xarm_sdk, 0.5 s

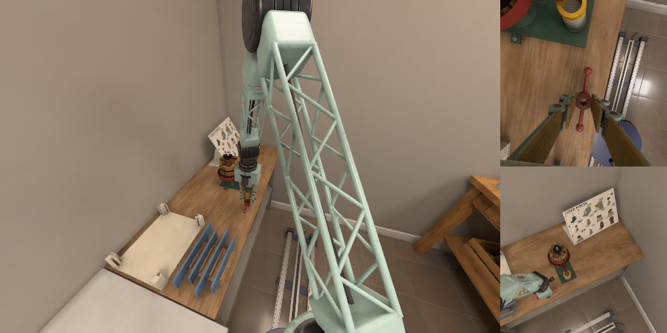R 693 -38 886, 1 1 -100, -58 -81 -1, 33. Base. Head -20 36. Camera 63 180 1601, 76 -28 -58, -34 -94 0
arm.set_servo_cartesian([693.2, -37.7, 886.1, -179.4, -0.2, -35.8])
arm.set_gripper_position(162)
base.move(0.0, 0.0, 0.0)
head.move(-20.1, 35.5)

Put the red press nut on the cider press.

arm.set_servo_cartesian([757.3, -20.1, 981.2, -179.5, 0.0, -30.1])
arm.set_gripper_position(4)
base.move(-0.1, 0.0, 0.0)
